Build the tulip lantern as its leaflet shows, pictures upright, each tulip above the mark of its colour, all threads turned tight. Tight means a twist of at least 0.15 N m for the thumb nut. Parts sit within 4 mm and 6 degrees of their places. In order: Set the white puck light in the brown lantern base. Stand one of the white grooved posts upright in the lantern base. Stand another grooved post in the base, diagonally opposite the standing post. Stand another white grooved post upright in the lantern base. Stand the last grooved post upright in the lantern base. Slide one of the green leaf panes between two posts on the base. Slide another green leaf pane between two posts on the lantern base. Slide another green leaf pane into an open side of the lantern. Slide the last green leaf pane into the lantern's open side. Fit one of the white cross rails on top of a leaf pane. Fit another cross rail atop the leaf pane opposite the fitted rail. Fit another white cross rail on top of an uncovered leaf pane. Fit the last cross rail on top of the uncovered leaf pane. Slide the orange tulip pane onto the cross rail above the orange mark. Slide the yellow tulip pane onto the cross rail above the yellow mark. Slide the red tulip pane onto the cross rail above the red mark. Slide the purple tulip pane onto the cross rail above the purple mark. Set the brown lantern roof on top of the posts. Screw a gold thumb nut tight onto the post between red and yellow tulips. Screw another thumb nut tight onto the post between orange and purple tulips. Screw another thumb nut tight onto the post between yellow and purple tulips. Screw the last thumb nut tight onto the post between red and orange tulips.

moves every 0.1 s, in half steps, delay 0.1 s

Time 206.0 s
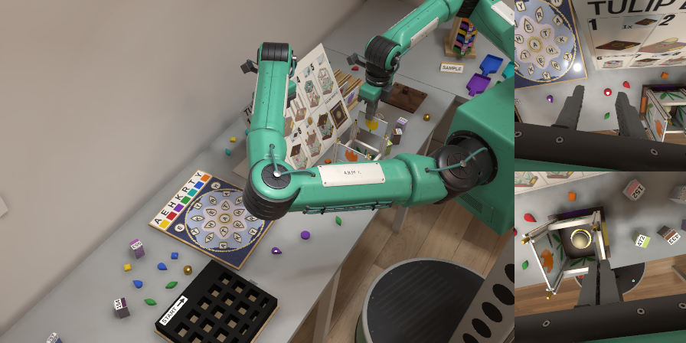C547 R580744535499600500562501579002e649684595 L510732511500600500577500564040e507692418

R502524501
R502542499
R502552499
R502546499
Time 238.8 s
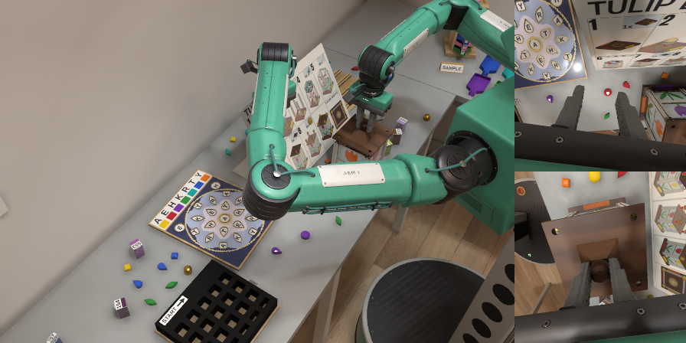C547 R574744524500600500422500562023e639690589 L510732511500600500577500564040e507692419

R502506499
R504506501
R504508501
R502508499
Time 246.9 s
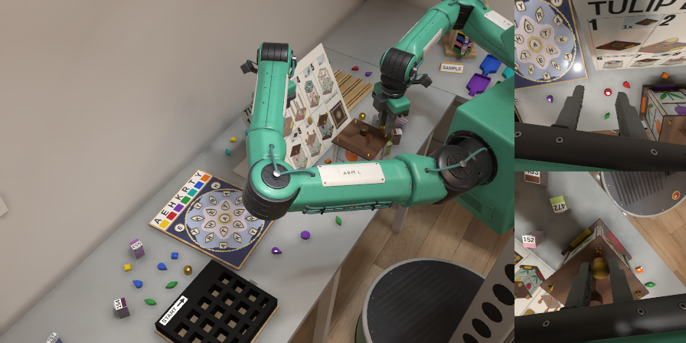C547 R589746525500600500537500407022e647694596 L510732511500600500577500564040e507691419

R502498499
hold
R506502502
R510504503
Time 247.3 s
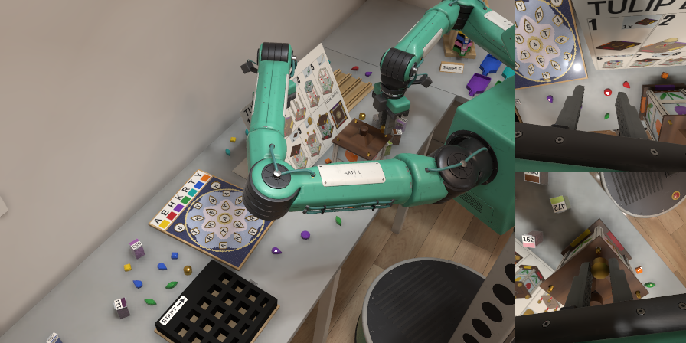C547 R589747525500600500537500407022e647695596 L510732511500600500577500564040e507691418

R512504503
R512506503
R510506503
R510506503
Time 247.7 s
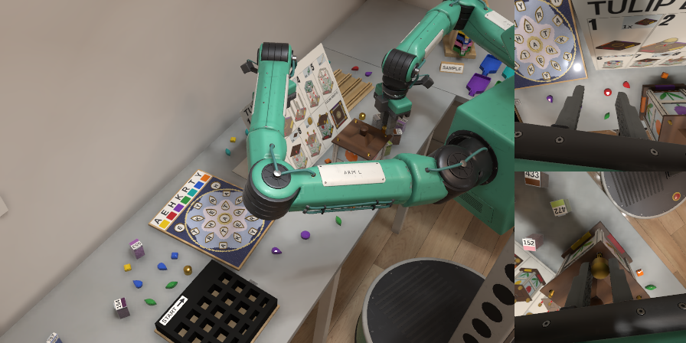C547 R590748526500600500537500407022e648695597 L510732511500600500577500564040e507691418

R508506502
R504508499
R502508499
R502508499
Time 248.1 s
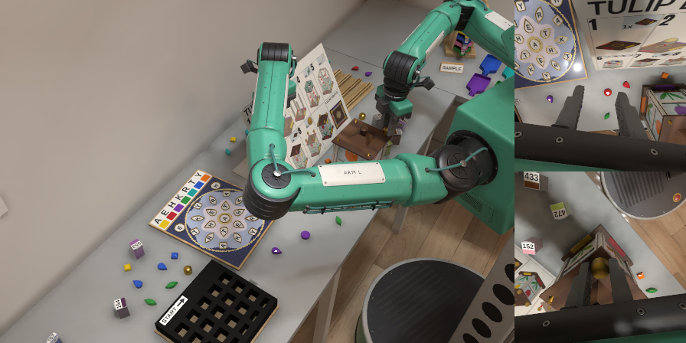C547 R591750526500600500537500407022e649696598 L510732511500600500577500564040e507691418

R502506501
R502504501
hold
R504500499
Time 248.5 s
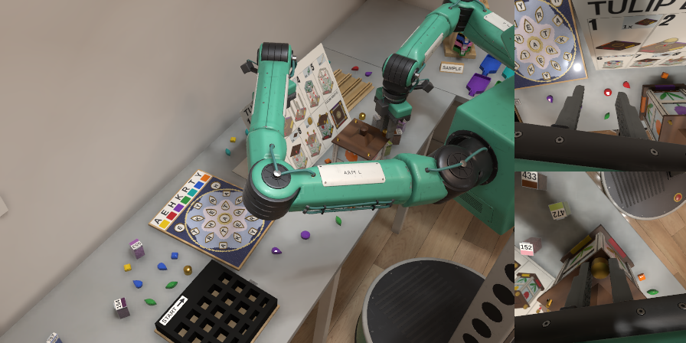C547 R591752526500600500537500407022e648697598 L510732511500600500577500564040e507691418

hold
hold
R502500499500534500500
R502500499500568500500e501488498
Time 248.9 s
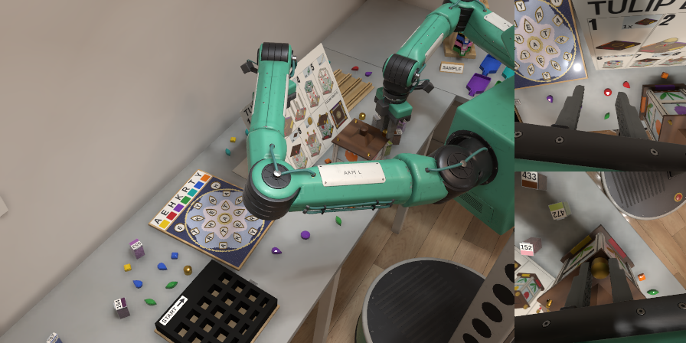C547 R591752526500600500534500406022e648697598 L510732511500600500577500564040e507691418

R502500499500590500500
R502500501500602500500
R502500501500608500500
R502500501500608500500
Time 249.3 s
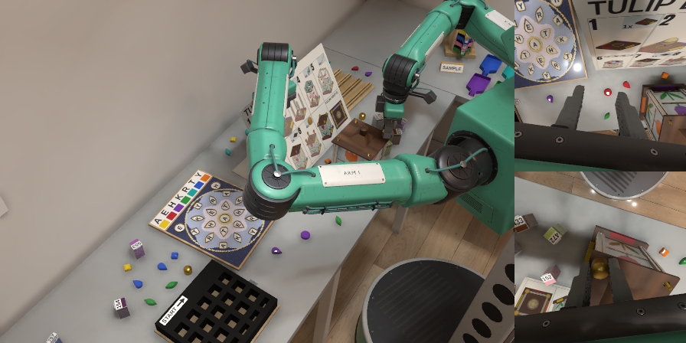C547 R591752526500600500465500406022e649694597 L510732511500600500577500564040e507692418

R504500501500610500500
R504500501500610500500e504480499
R504500499502608501500
R502500499502610501500
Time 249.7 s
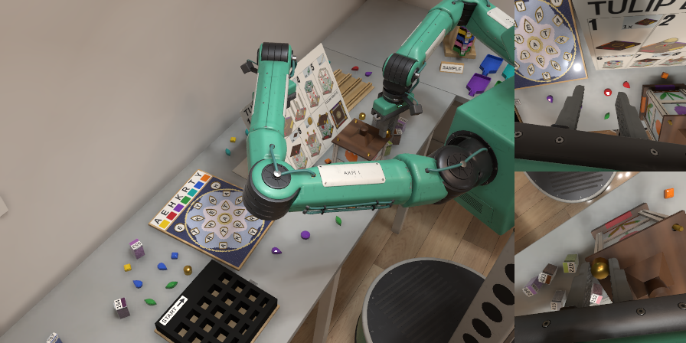C547 R591752526499600499407499463022e650689597 L510732511500600500577500564040e507691418

R502500501502608501500
R501500502500610500500
R504500501500610500500e502476494
R504500501502608501500
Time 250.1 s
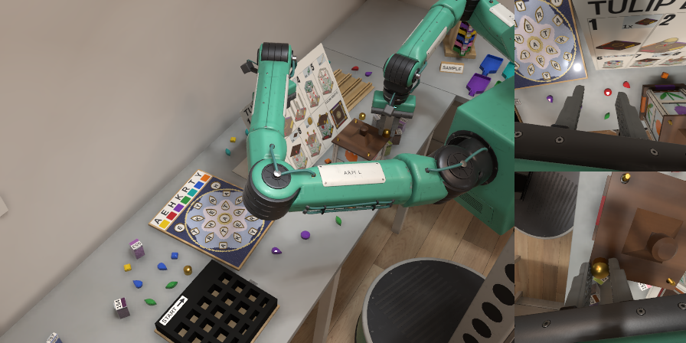C547 R591752526499600499410499543022e650685596 L510732511500600500577500564040e507691418

R502500501502608501500
R502502501500610500500
R502502501502610501500
R504502501502610501500e499470487
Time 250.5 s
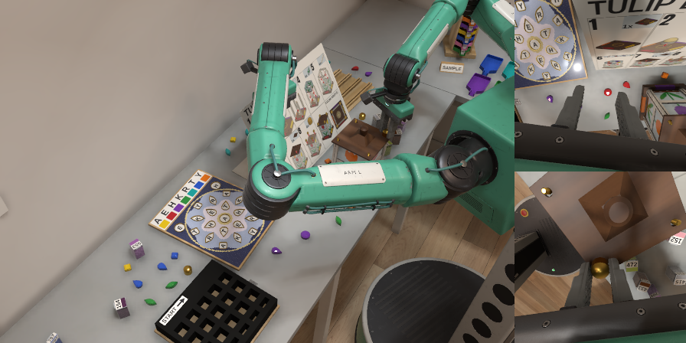C547 R591752526499600500470500595022e650680595 L510732511500600500577500564040e507691418

R504502501502610501500
R504502501502608499500
R502502501502608499500
R503502503502608499500
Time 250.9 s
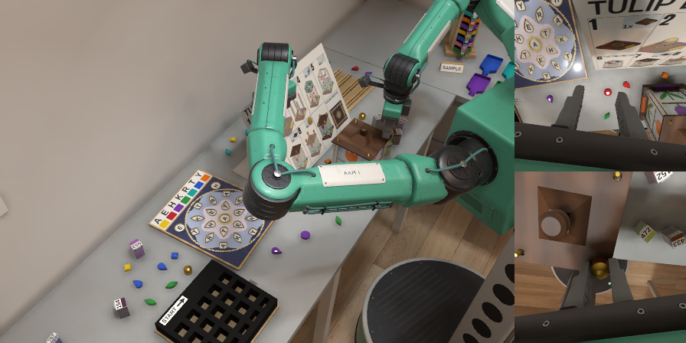C547 R591752526499600500550500587022e651673592 L510732511500600500577500564040e507692419

R504502501502610501500e500464484
R504502501502610501500
R504502501502608499500
R504502501501606498500
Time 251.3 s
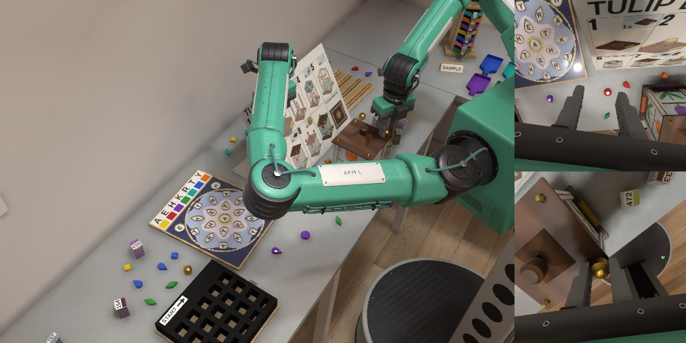C547 R591752526500600500598500522022e651665588 L510732511500600500577500564040e507691419

R504502501500596500500
R504502501502576501510
R502502499502514501509
R502500499500450500500
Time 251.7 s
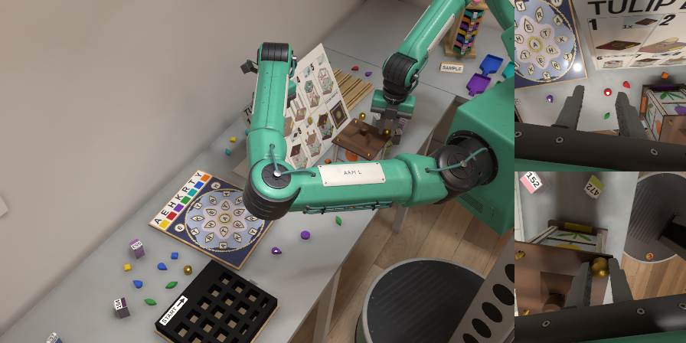C547 R591752526500600500593500463030e651661586 L510732511500600500577500564040e507691419

R502498499500410500500
R502498499500392500500
R502498499500386500500
R502498499498384499500e497536518
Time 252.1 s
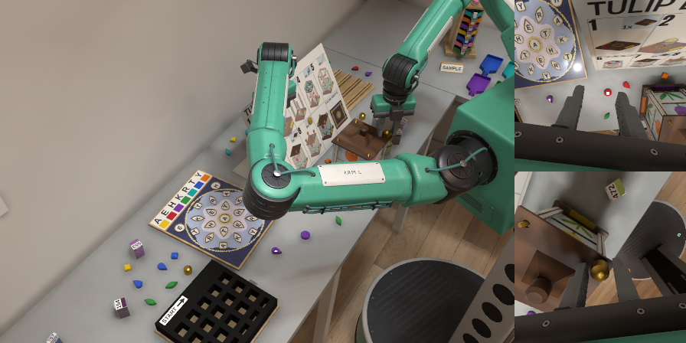C547 R591752526500600501595500530031e650669590 L510732511500600500577500564040e507691419

R502500499498384499500
R502498499499384502500
R502498499499384502500
R502498499500384500500
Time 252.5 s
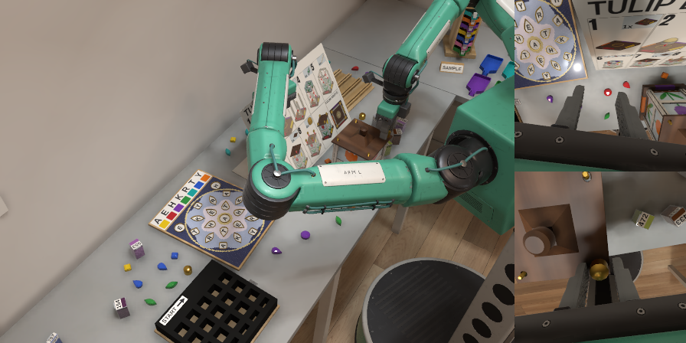C547 R591752526499600501538500592031e650676593 L510732511500600500577500564040e507691418

R502500499500384500500
R502500499500384500500e498526508
R502498499498384499500
R502498499498384499500
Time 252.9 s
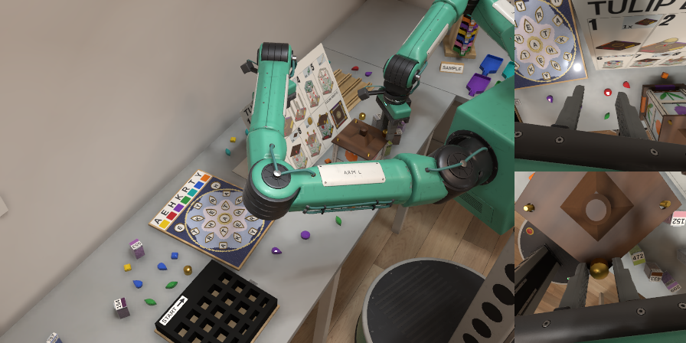C547 R591752526499600501453499588031e650682595 L510732511500600500577500564040e507691418

R502498501500386500500
R502498501499386502500
R502498499498384499500e497522503
R504500499500384500500
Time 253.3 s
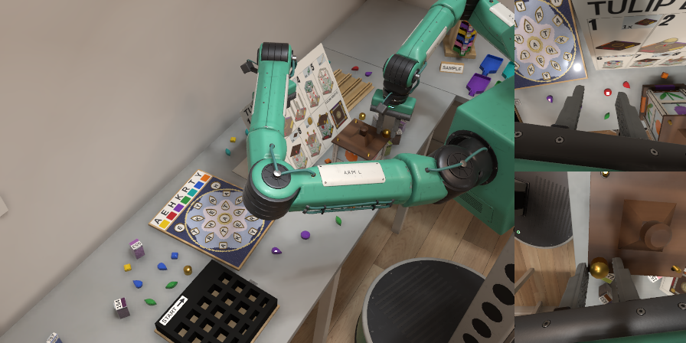C547 R591752526499600500402499521031e650688597 L510732511500600500577500564040e507691418

R502498499499384502500
R502498499500384500500
R504498499500386500500
R502498499500386500500e498514501
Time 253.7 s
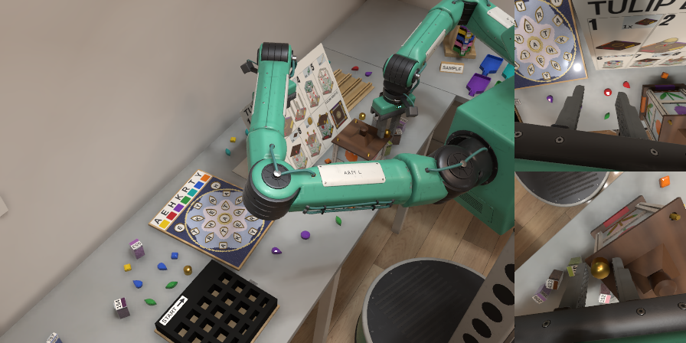C547 R591752526500600500421499438031e649693597 L510732511500600500577500564040e507691418

R502500499500384500500
R502498499500384500500
R504498501500384500500
R504498501500388500500
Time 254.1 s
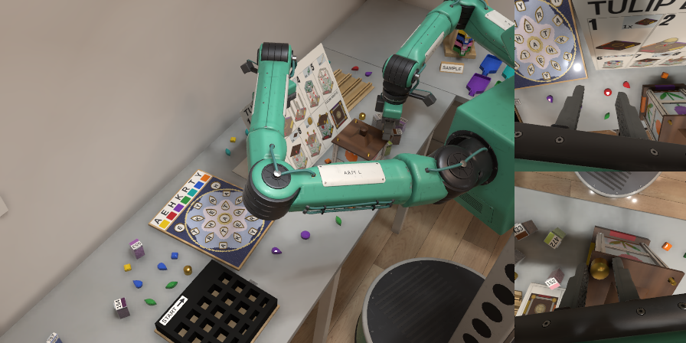C547 R591752526500600500497500400031e649696598 L510732511500600500577500564040e507692418

R502500499500400500500
R502498499500418500500
R502498499500452500500
hold
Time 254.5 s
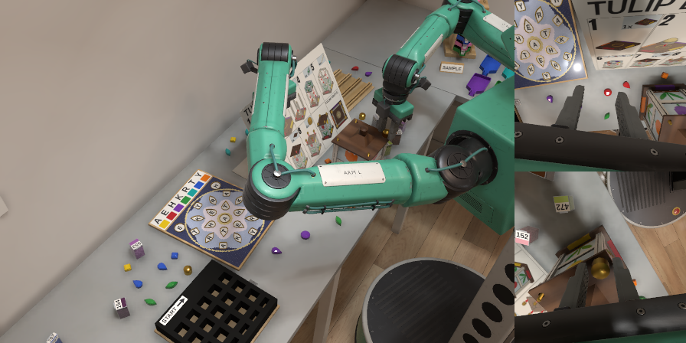C547 R591752526500600500561500420031e648699598 L510732511500600500577500564040e507692418

hold
R502498499500500500500
hold
R504498501500506500469
R504500501500534500500e501490498
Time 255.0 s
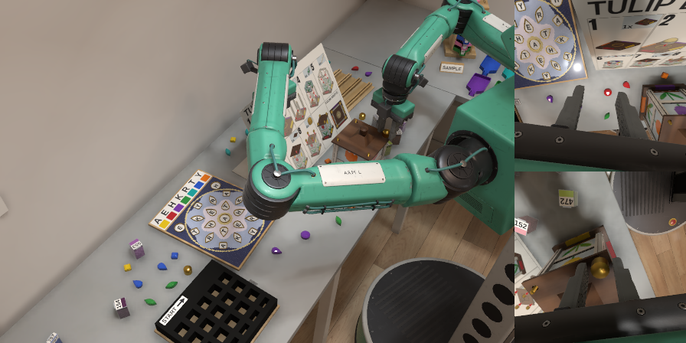C547 R591752526501600500563500422031e648699598 L510732511500600500577500564040e507692418

R502500499500566500500
R502500499500592500500
R504500501500608500500
R504500501502614501500
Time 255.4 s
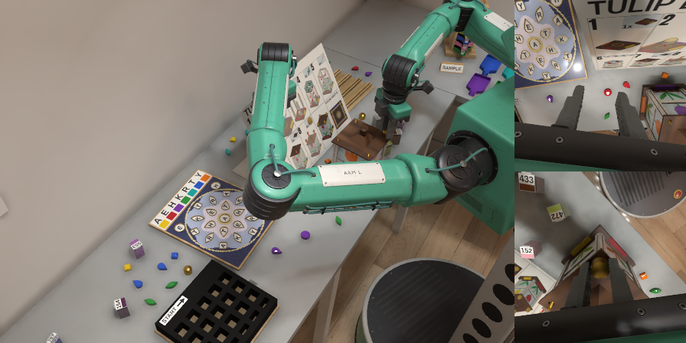C547 R591752526501600500513500401022e649696598 L510732511500600500577500564040e507692418

R502500499502616501500
R502500501502616501500
R502500501500616500500e501480496
R504500501500616500500
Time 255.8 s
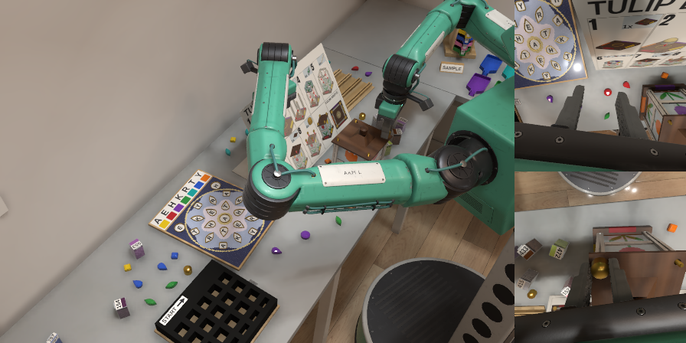C547 R591752526500600499433499426022e649692597 L510732511500600500577500564040e507692418

R504500501502616501500
R504500501502616501500
R502500501501616498500
R502500501500616500500e500476494
